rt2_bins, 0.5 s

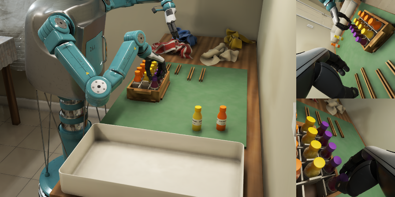R 437 -41 921, -2 2 -100, 77 64 -1, 17, tips 15 29 124, 21 60 126, 4 61 125. L 460 332 1004, 37 1 -93, -20 98 -7, 42, tips 15 -18 125, 21 -76 125, 4 -75 125. Base. Camera 764 -1460 1560, -22 86 -46, 97 24 0

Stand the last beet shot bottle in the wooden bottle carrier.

0 128 128 126 128 128 128 212 127 116 131 129 136 130 128 131 129 128 128 128 128 128 128 142 128 128 128 128 128 128 128 128 128 128 128 128
